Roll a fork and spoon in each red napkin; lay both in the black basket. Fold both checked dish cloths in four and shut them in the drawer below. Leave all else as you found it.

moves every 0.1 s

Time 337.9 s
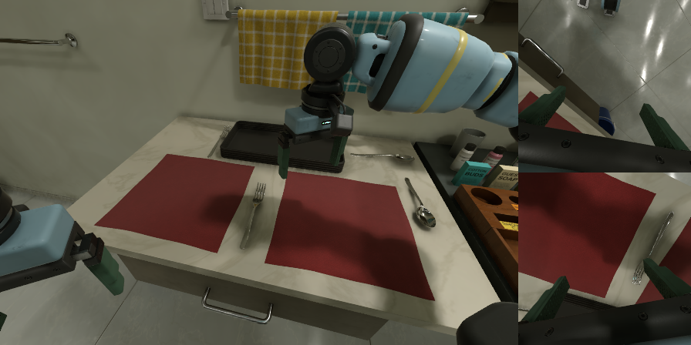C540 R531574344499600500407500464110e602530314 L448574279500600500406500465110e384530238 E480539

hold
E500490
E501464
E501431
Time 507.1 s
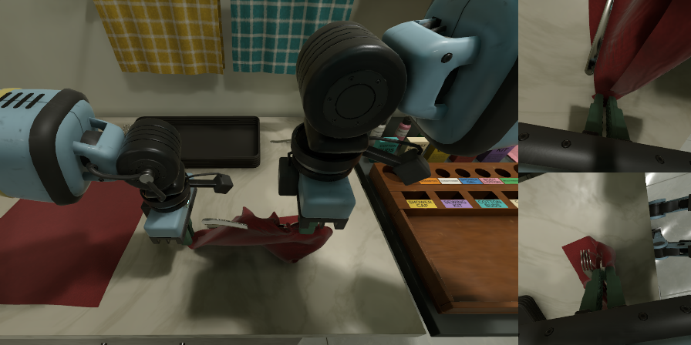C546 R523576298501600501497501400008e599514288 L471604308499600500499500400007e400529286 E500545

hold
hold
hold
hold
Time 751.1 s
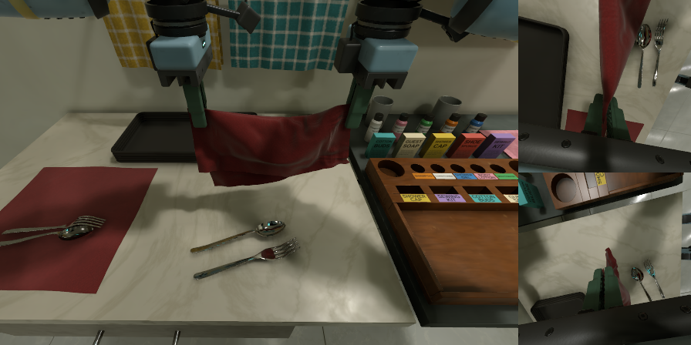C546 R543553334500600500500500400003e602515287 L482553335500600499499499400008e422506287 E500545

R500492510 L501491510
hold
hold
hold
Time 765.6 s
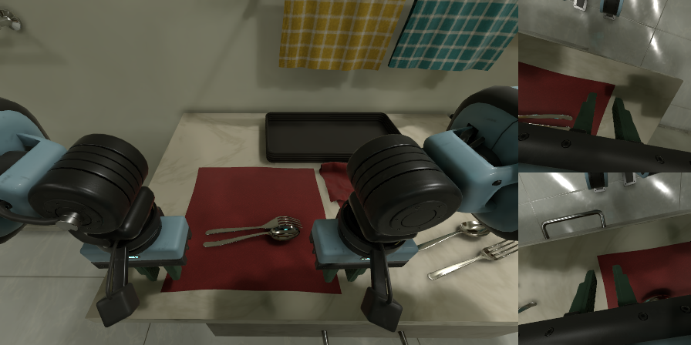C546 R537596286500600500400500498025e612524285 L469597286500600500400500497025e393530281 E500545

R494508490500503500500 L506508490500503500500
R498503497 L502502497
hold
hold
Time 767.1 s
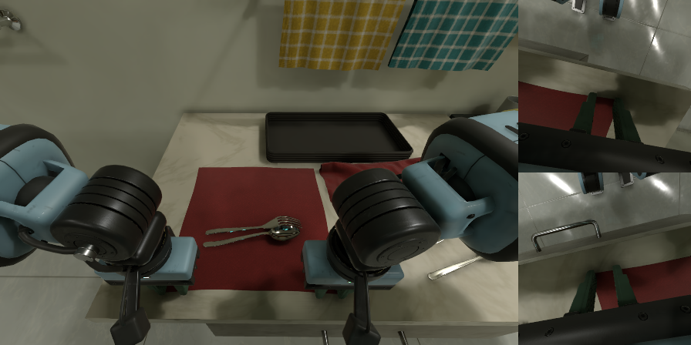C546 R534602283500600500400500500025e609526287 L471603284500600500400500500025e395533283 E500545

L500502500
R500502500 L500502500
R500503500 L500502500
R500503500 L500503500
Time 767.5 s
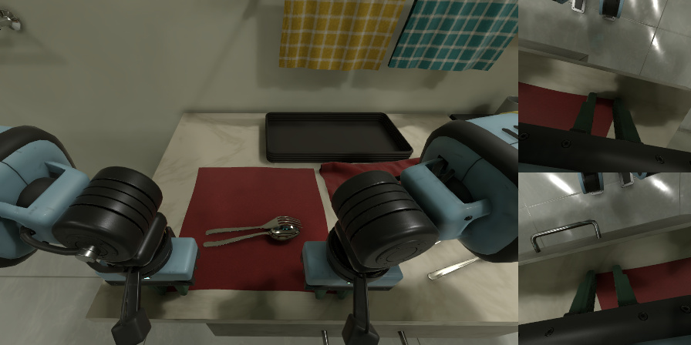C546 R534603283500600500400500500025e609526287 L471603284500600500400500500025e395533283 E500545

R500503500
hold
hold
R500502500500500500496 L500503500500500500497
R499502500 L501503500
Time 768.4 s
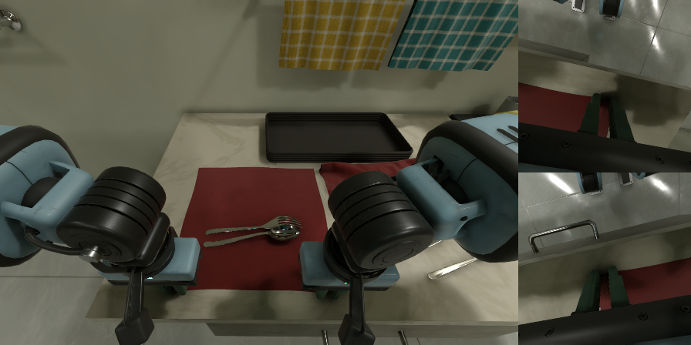C546 R533603283500600500400500500014e608527288 L472603284500600500400500501014e396533284 E500545

R499503500500500500497 L502503500500500500496
R498503500 L502502500
R498502500500500500497 L501502500500500500497
R498502500 L502503500
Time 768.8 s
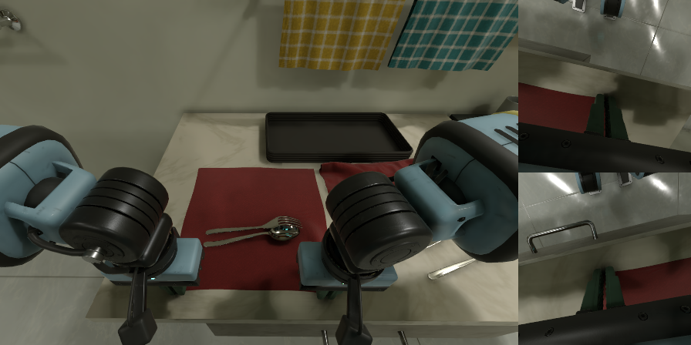C546 R533603283500600500400500500006e607527288 L472603284500600501400500500004e397533284 E500545

R499502500499500500497 L502503500499500500497
R498503500
L501502500
R498502501 L502502500500500500500
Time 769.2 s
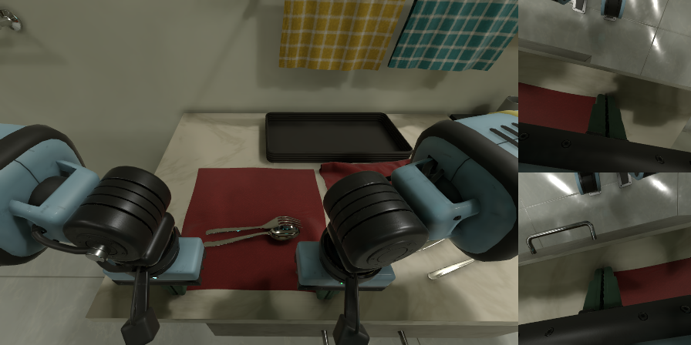C546 R532603283500600500400500500002e607527289 L473603284500600500400500500002e397533285 E500545

L502503500
R499502500
hold
hold
hold
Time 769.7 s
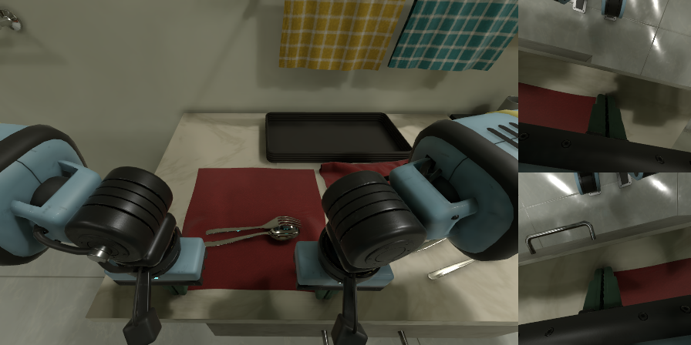C546 R532603283500600500400500500002e606527289 L473603284500600500400500500002e398533285 E500545

R500498503497500499500 L500498502497500500500
R500493505494500499500 L500493504494500500500
R500489505493500500500 L500489505493500500500
R500487506493500500500 L501488505493500500500
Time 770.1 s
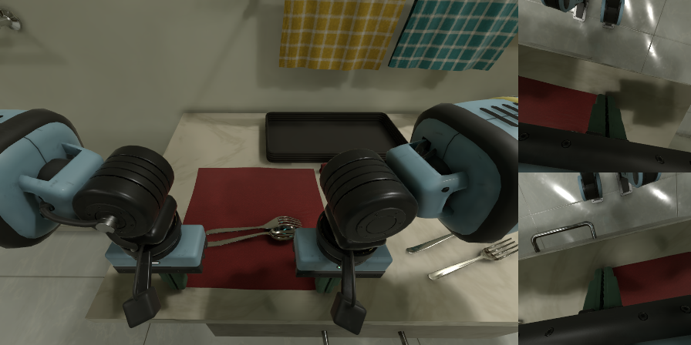C546 R532600284500600492400500500002e607526288 L473600286500600492400500500002e397532285 E500545

R500489508492500500500 L501490507492500500500
R500491511492499500500 L500492510491501500500
R500492513491500500500 L500493512491501500500
R500492513490500500500 L501493513491500500500
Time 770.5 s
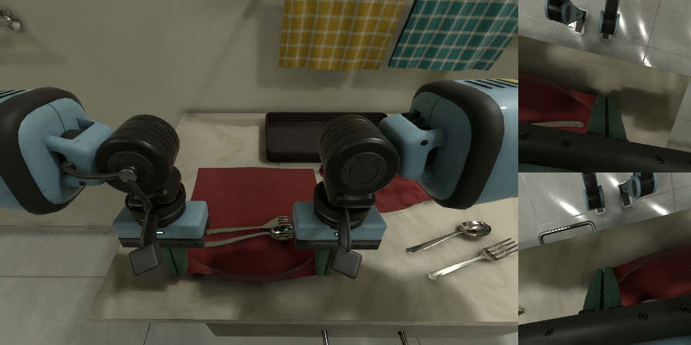C546 R532595289500598479400500500002e607527289 L473596290500598479400500501002e399533285 E500545

R500492512491500500500 L501492512491500500500
R500492513491500500500 L500492512491500500500
R500496515491500500500 L500496514491500500500
R500500516491500500500 L500500515491500500500e510502506
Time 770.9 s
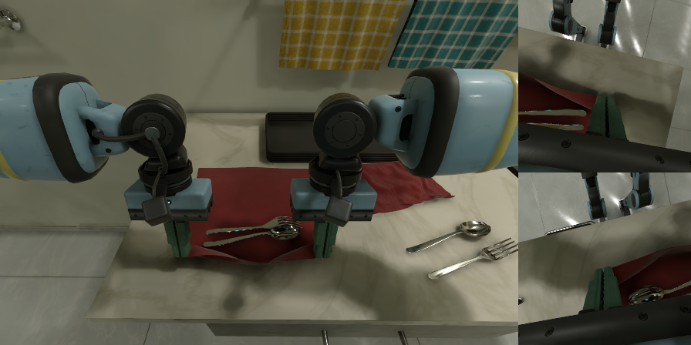C546 R532593296500594465400500500002e605530290 L474594296500594465400500501002e401534288 E500545

R500501516491500500500 L500501516491500500500
R500500517491500500500 L500501516491500500500
R500501517491500500500 L501501516491500500500
R500501517491500500500 L501501516491500500500
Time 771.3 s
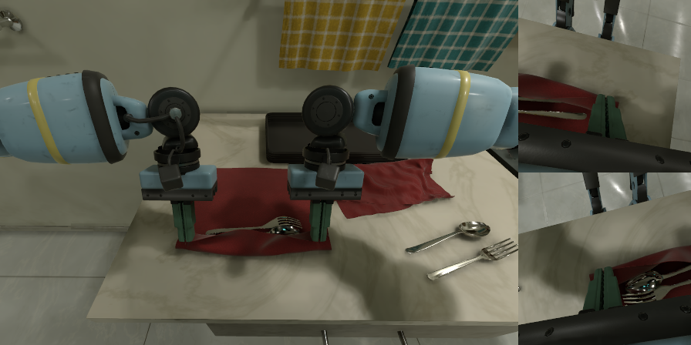C546 R532594303500588452400500500002e600534293 L474595303500588452400500501002e407537291 E500545

R500503515492500500500 L500504515492500500500
R500506513492500500500 L500507512492500500500
R500508512492500500500 L500508511492500500500
R500508513493500499500e485507505 L500508512493500500500
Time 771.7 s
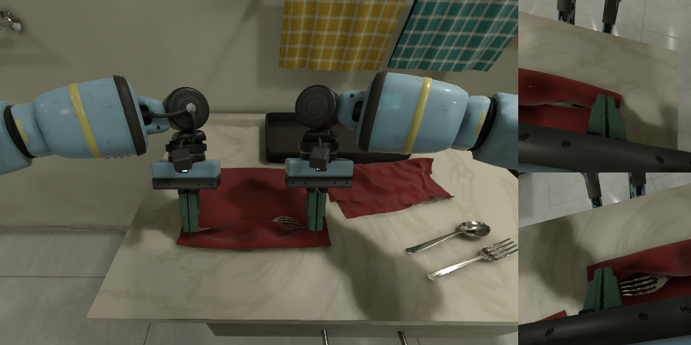C546 R532596309500581442400500500002e594539295 L474598309500581442400501501002e412541294 E500545

R500507513493500499500 L501508512493500501500
R500506512493500500500 L501507511493500501500
R500504507 L500504507496500500500
R500502502499500500500
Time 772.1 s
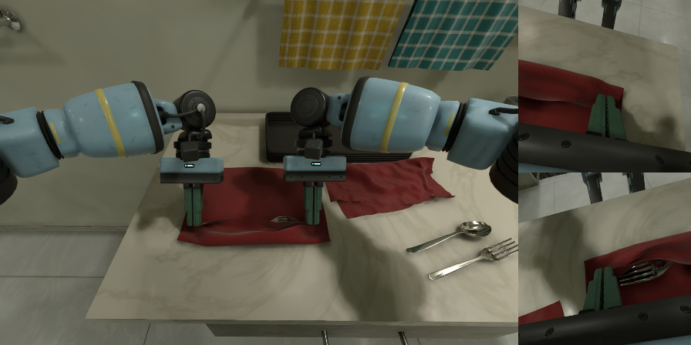C546 R532598313500577436400500500002e588542297 L474599312500576435400500501002e418544295 E500545

hold
hold
hold
R500501502499500500500 L500501503498500500500
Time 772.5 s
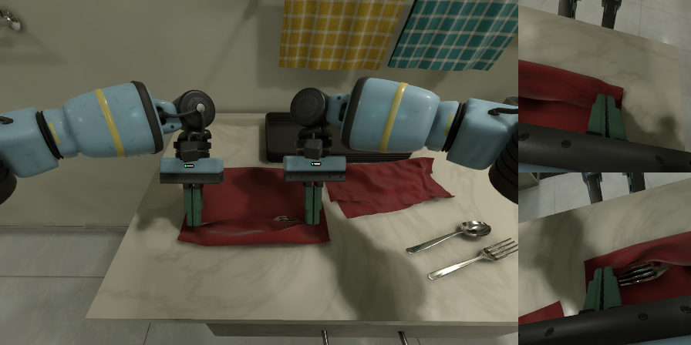C546 R532598313500577436400500500002e588542297 L474599313500576436400500501002e418544296 E500545

R500501504497500500500 L500502506497500500500
R500502504496500500500 L500502507496500500500
R501502504496500500500 L500502507496500500500
R501502504496500500500 L500502506496500500500e513500504
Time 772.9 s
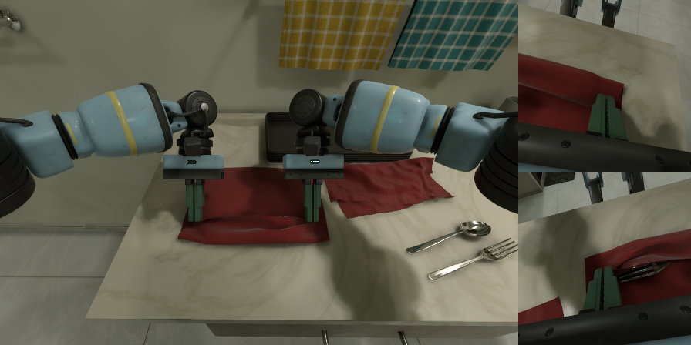C546 R532599315500573431400500500002e585544298 L473600316500572431400500500002e422547297 E500545

R500502504496500500500 L500502506497500500500e511498503
L500501504498500500500e508497502
L500500501e503499501
R500500500
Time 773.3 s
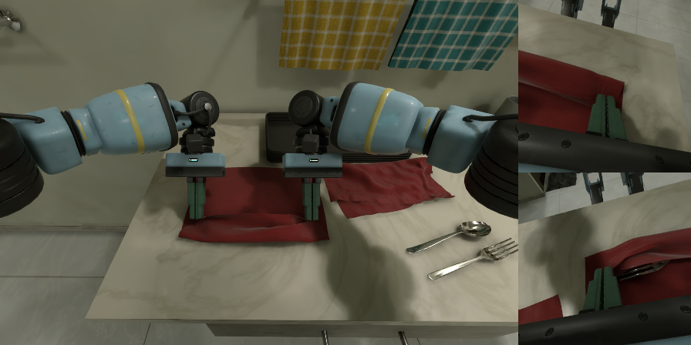C546 R532599316500571429400500500002e583545298 L474601317500570429400500500002e426545298 E500545

hold
hold
R500500500500500500522 L500501500500500500522
hold
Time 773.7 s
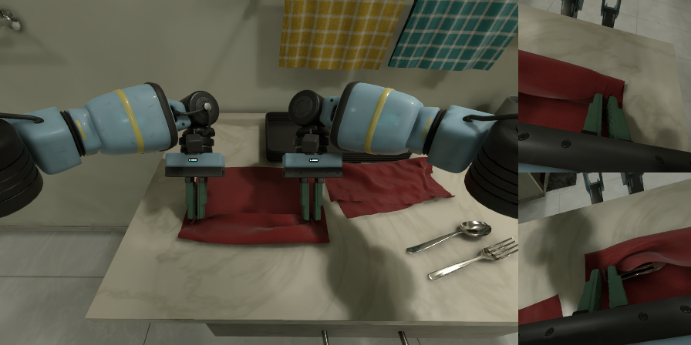C546 R532599316500571429400500500019e583545298 L473601317500571429400500500016e426546298 E500545

L500500500
hold
hold
R501498505 L499498505
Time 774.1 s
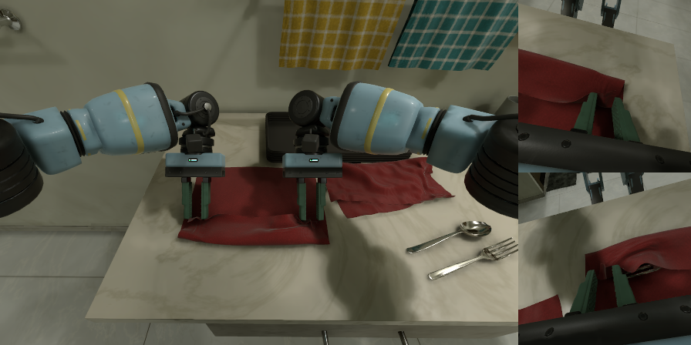C546 R532599316500571429400500500024e583545298 L473600317500570429400500500024e426546298 E500545

R503494511 L497495511e510492502
R503492514500500500503 L497492514500500500503e513489502
R503492515500500500503 L497491515
R503495517505500500500 L498494517505500500500
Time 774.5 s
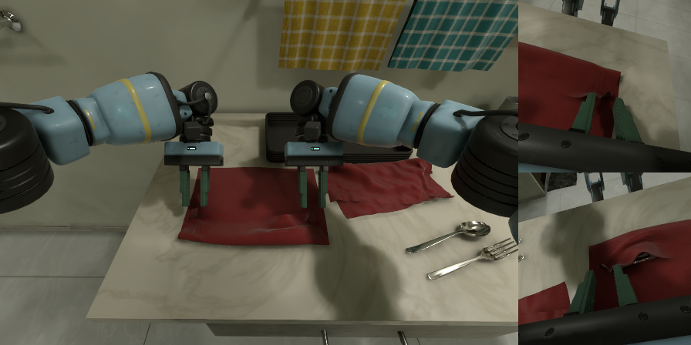C546 R533596322500571430400500500027e579545299 L472598323500571430400500500027e430543298 E500545

R502497520511500500500 L500497519511500500500
R502497522514500500500 L500497521514500500500
R501497522515500500500 L500496521516500500500
R501498522516500500500 L500497521516500500500
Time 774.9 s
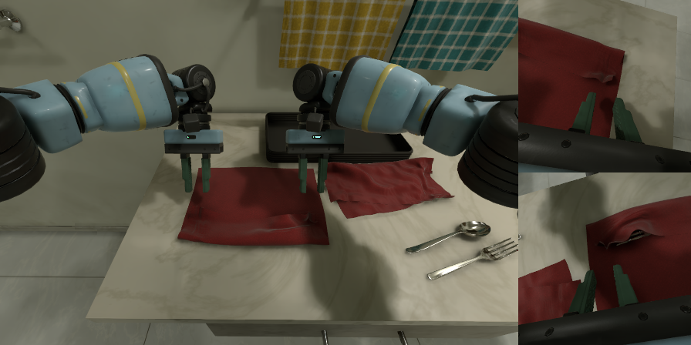C546 R534595332500584446400500500027e579541299 L472596332500584446400500501027e430539298 E500545

R502498523516500500500e504484499 L501497521515500500500
R502498523515500500500e504486498 L501496522515500500500
R501497522515500500500 L500496522515500500500
R501496523516500500500 L500496522515500499500
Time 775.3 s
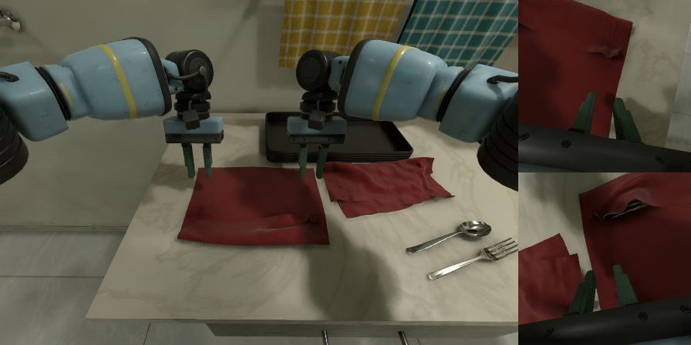C546 R535593342500594467400500500027e581535298 L472594342500594467400500501027e429534298 E500545

R501496523515500500500 L501496522516500499500
R501502522515500500500 L500501521515500500500
R501509520515500500500 L500508521514499500500e496495499
R501513520514500500500 L501513521514499500500
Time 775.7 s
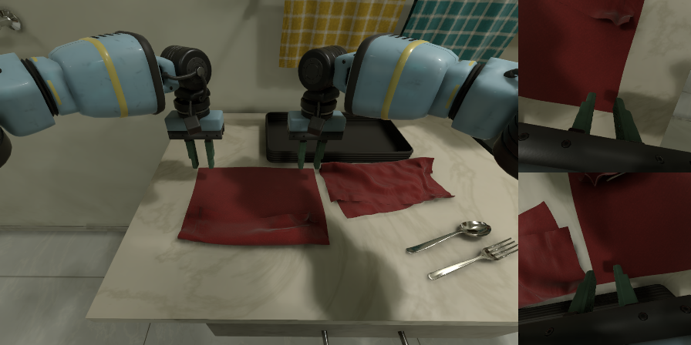C546 R535595351500599489400500500027e583533298 L472596352500599488400500500027e426531297 E500545

R501513519513500500500 L501513521514500500500
R500510513510500500500 L500509515510500500500
R500503506 L499503506
R500500501
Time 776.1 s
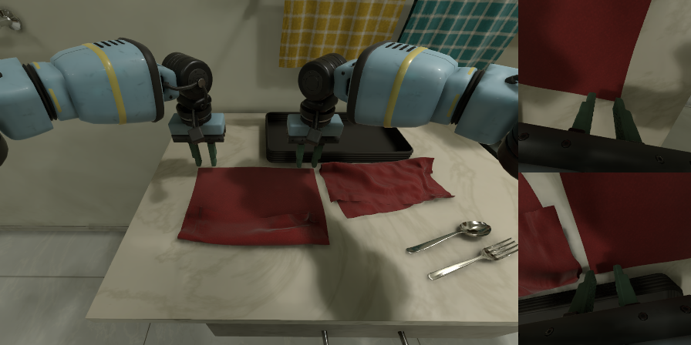C546 R535598356500600500400500500027e585534297 L472599357500600500400500500027e425532297 E500545

L500500500
hold
R500503500 L500503500
R501507501e498501501 L499507501
R501510502e497501501 L498510501
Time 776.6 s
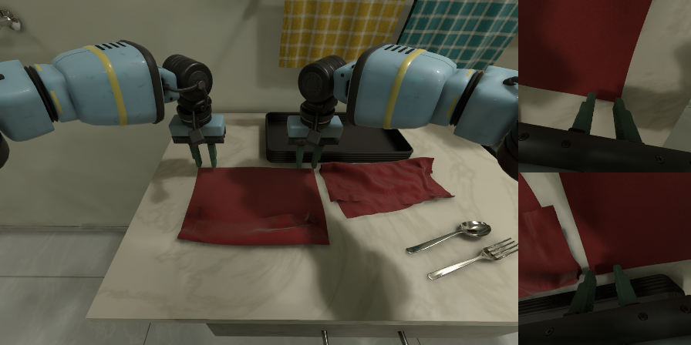C546 R535600356500600500400500500027e585534297 L472600357500600500400500500027e425533297 E500545

R501509502e497503502 L498510501
R501507500 L498507500
hold
L500501500
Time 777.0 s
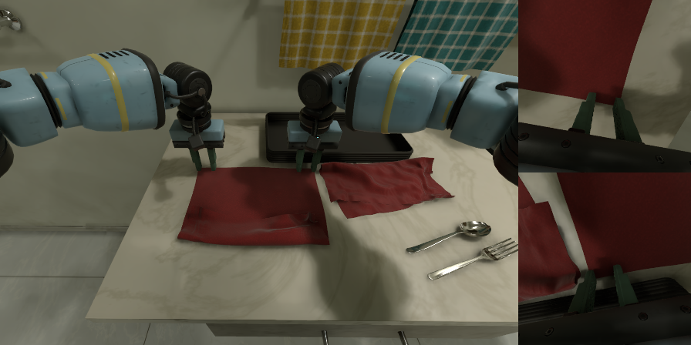C546 R536603356500600500400500500027e585535298 L471603357500600500400500500027e425534297 E500545

hold
hold
R500501501 L500501500
R500502500 L500502500
R500503500 L500503500
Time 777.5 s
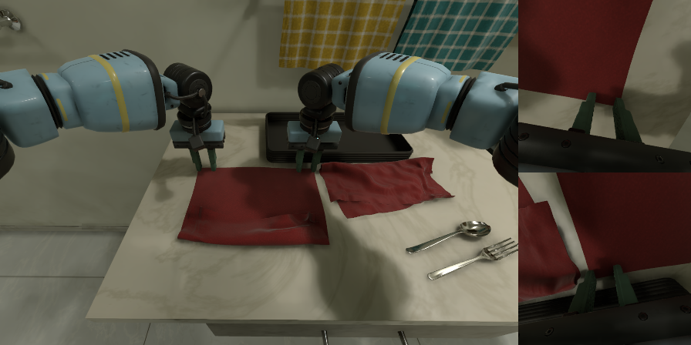C546 R536603356500600500400500500027e585535298 L471604357500600500400500500027e425534297 E500545

R500504500500500500497 L500504500500500500497
L500504500500500500509
hold
hold
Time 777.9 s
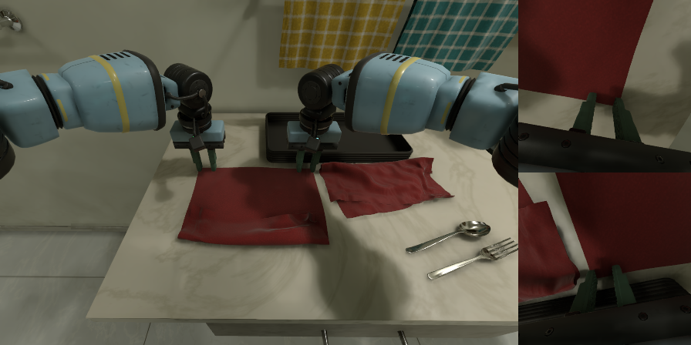C546 R535603357500600501400500500024e585536298 L471604357500600500400500500026e425534297 E500545

R501504500499500499497 L500504500500500500496
R500504500499500499496
R500504500500500500497 L501504500500500500497
R499504500
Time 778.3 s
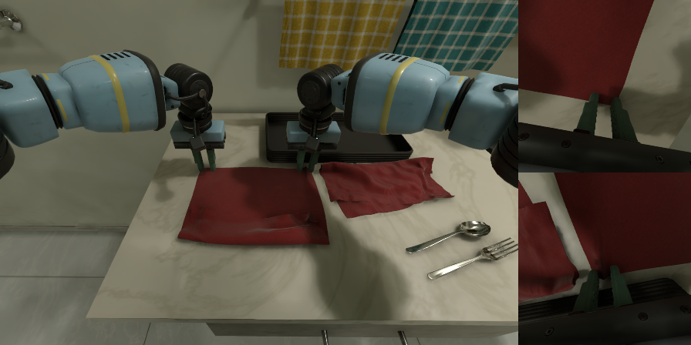C546 R535603357500600501400500500019e584536298 L472604357500600500400500500019e425534297 E500545

R499504500500500499497 L502504500499500500496
hold
R499504500499500500497 L502504500500500500497
hold
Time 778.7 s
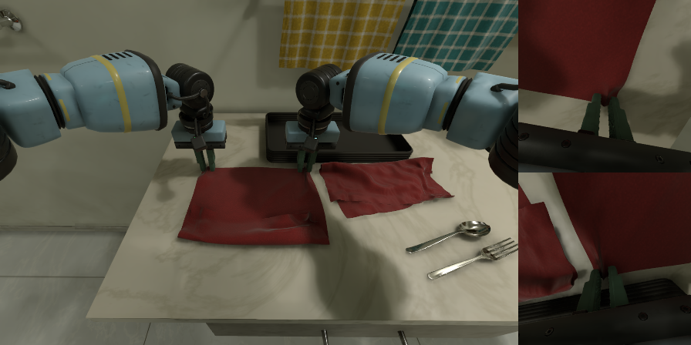C546 R535603357500600500400500500013e584536298 L472604357500600500400500500013e426534297 E500545

R499504500500500500494 L502504500500501500494
R497504500500500499494 L504504501499501500494
R496504500499501499495 L505504501499500500495
R496504500 L504504500
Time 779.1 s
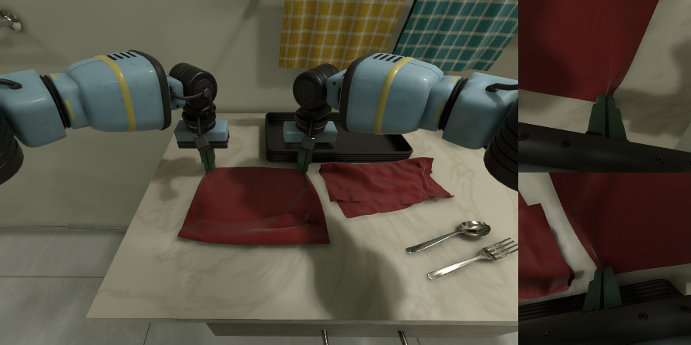C546 R533603357500600500400500500002e583536298 L474604357500600500400500500002e427535298 E500545

R497504500500500500500
hold
hold
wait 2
R500499498 L500499498
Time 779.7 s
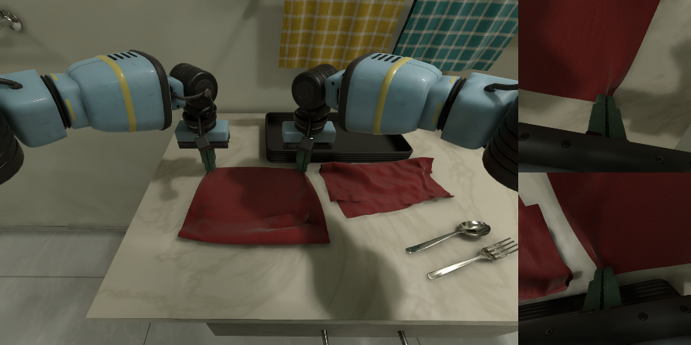C546 R533603356500600501400500500002e582536298 L474604357500600500400500500002e427535298 E500545

R500494496 L500494496
R500490495 L500489496
R500488494499500500500 L501487494
R500487490 L500487489
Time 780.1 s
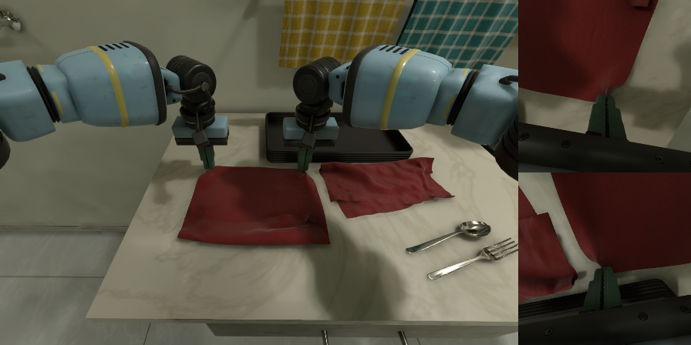C546 R533599354500600500400500500002e584534298 L474599355500600500400500500002e426532297 E500545

R500487485 L500487484
R500487482 L499487482
R500487481 L500488481500500500500
R500488481e512487494 L500488482
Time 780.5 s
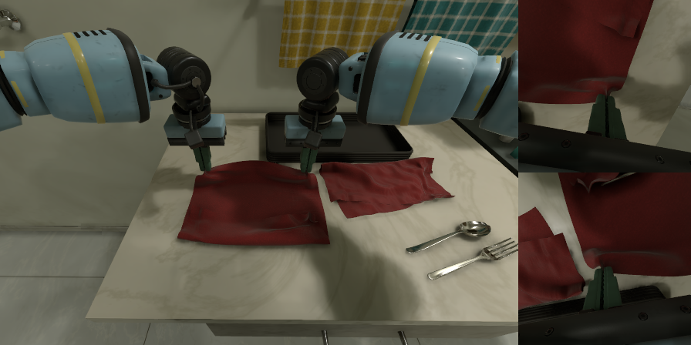C546 R533593346500600500400500500002e590529296 L474594347500600500400500500002e420528294 E500545

R500488481 L499489481
R500491477 L500491477
R500496472 L499496472
R500498470 L499497470
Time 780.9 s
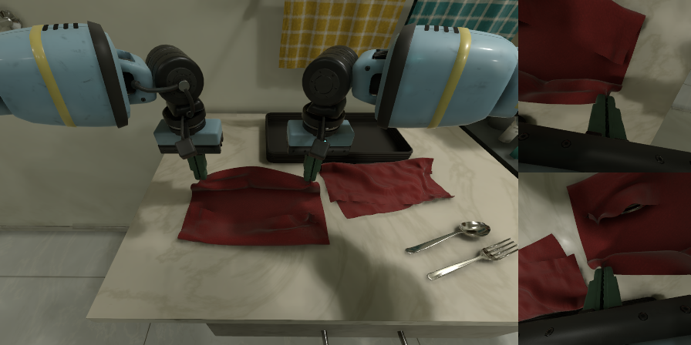C546 R533590335500600500400500500002e596525293 L474591336500600500400500500002e413524291 E500545

R500497470e514492492 L500498470e487491492
R500497470e513491492 L500498469
R500498470500500500500e512494493 L499498470500500500500
R500501471502500500500e512494493 L499501471502500500500
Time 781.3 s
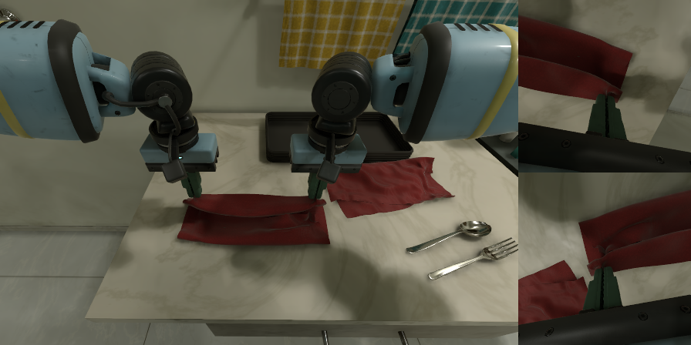C546 R533589322500600500400500500002e601522290 L474589323500600501400500500002e407520287 E500545

R500504473504500500500 L499504473503500500500
R500505474504500500500 L500506473504500500500
R500505474504500500500 L500506474504500500500
R500505474504500500500 L499505474504500500500
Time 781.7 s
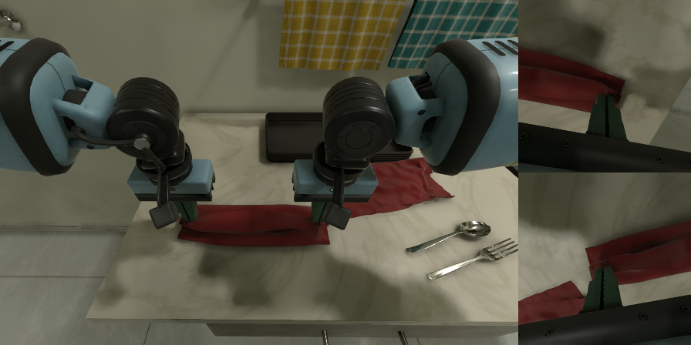C546 R533591310500600507400500500002e606520287 L474592311500600507400500500002e403519284 E500545

R500505475504500500500 L499506475504500500500
R499506480505500500500e502494497 L500507479505500500500
R500508485506500500500 L500508485506500500500e499497498
R500509487506500500500 L500508488506500500500e501497499
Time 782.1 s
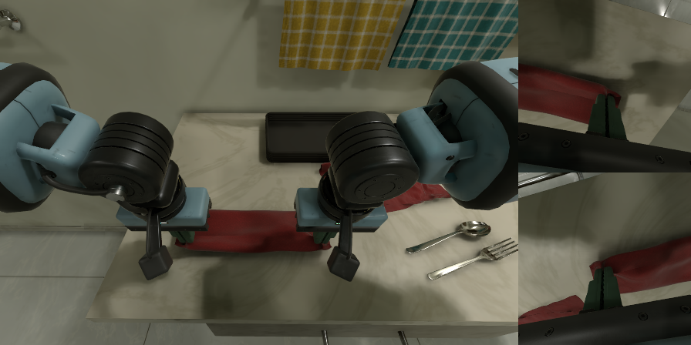C546 R533594302500599515400500500002e607518286 L474595303500599516400500500002e401518283 E500545

R500508487506500500500 L500508488506500500500e501499500
R500508487506500500500 L500508487506500500500e501501501
R500507489505500500500 L499508488505500500500e502500501
R500505493503500500500 L499505493503500500500
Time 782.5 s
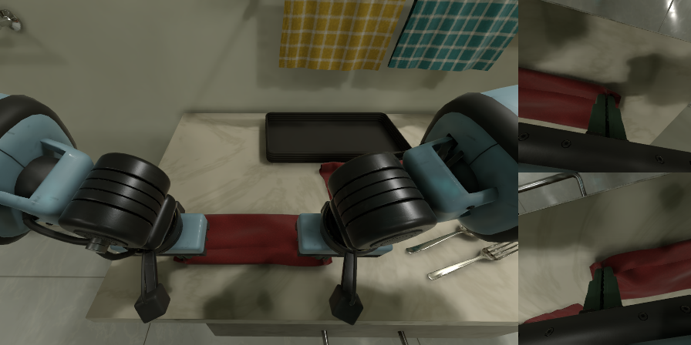C546 R533597297500597523400500500002e606518286 L474598297500597524400500500002e401518283 E500545

hold
hold
L500500500
R500500499 L500501499
R500501497 L500502496
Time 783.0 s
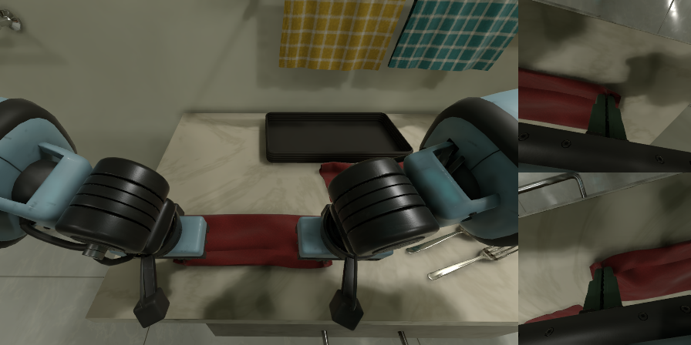C546 R533598296500597524400500500002e606518286 L474598297500597524400500500002e401518283 E500545

R500502495501500500500 L500502492501500500500
R500503493 L500503490
R500503492 L500503490
R500502493 L500503491
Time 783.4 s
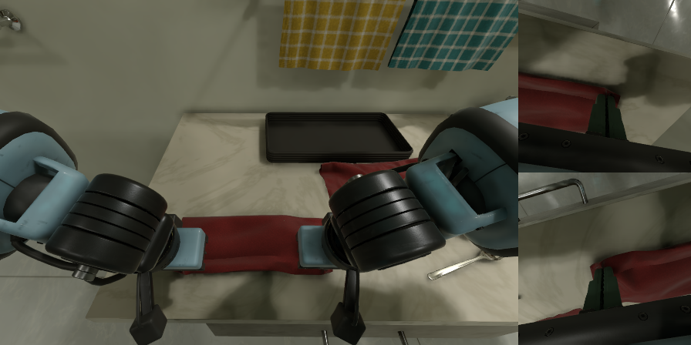C546 R533599293500597524400500501002e605519287 L474600293500597525400500500002e402518284 E500545

R500502493501500500500 L500503490
R500503493 L500503490501500500500
R500503493 L500503491
hold
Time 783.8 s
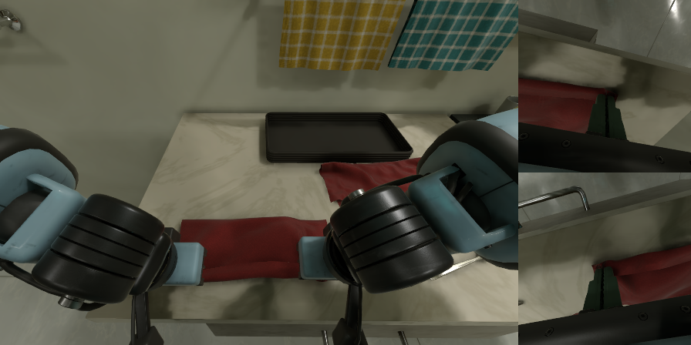C546 R533600290500597525400500501002e604519287 L474601289500597526400500500002e403519284 E500545

L499500498
R500500500
L500500500
hold
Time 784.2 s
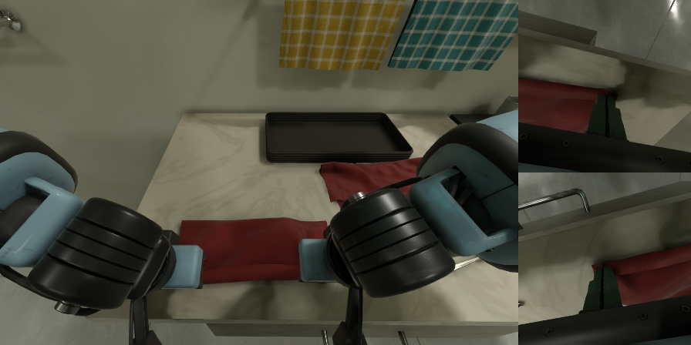C546 R533600290500597525400500500002e604519287 L474601289500597526400500500002e403519284 E500545

hold
hold
R500500500500500500522 L500500500500500500522
hold
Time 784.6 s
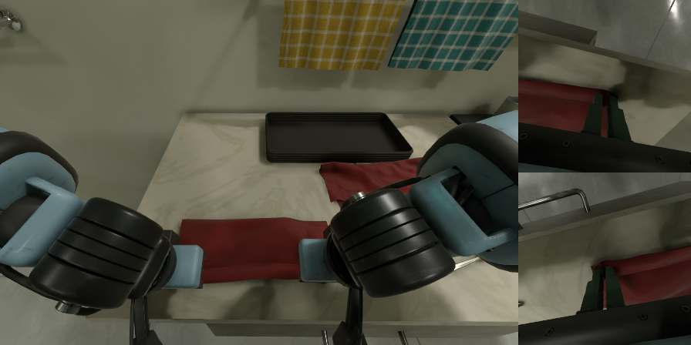C546 R533600290500597525400500500013e604519287 L474601289500597526400500500016e403519284 E500545

hold
hold
R500499499 L500499499
R501494496497500500500 L498494496496500500500
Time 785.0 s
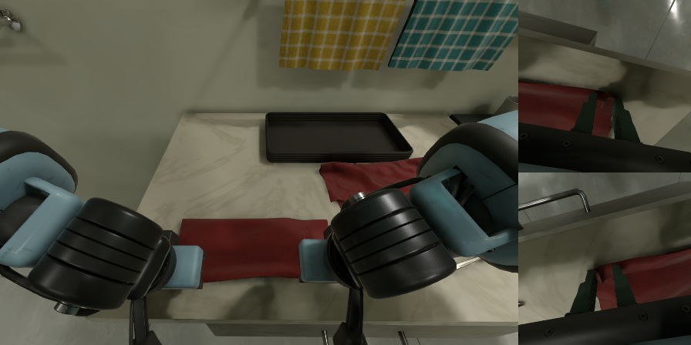C546 R533599290500597525400500500024e604519287 L474600288500597525400500500024e403519284 E500545

R503490492493500500500 L497489493493500500500
R503488491492500500500 L497487491492500500503
R504489492492498500508 L496489493492499500508
R506491499494492499500 L495491500494492500500e494495494
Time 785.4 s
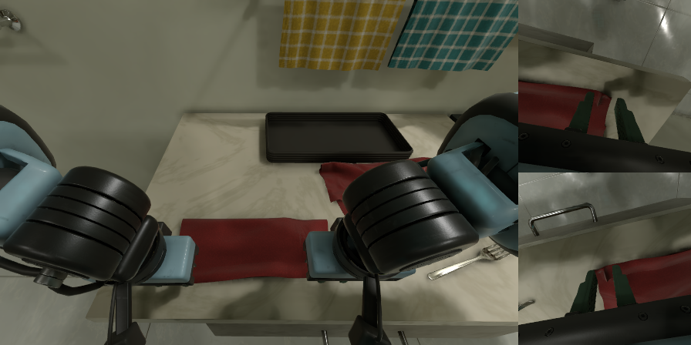C546 R535594286500599514400500498030e608518285 L472595285500599514400501498032e399517281 E500545

R507493506496486499514 L495493507496486499506e495494494
R507494509497483499500 L494494509497483499500
R507494508497482499505 L494494510497483499505
R507494508497483498500e508500495 L494494510498483499500
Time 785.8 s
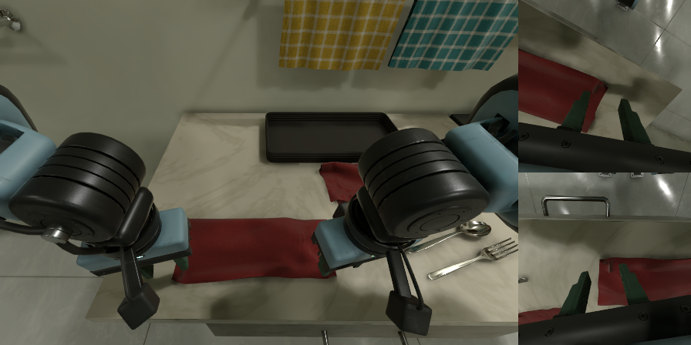C546 R538592290498600509404501473043e613518282 L469592289499600509404501473043e397515279 E500545

R508495508497483498506e507499495 L494494509498483499506
R508494509497483499500 L494494509497482499500
R508494509497483499506 L494494510497483499506
R508494509497483499500 L494494510497483499500
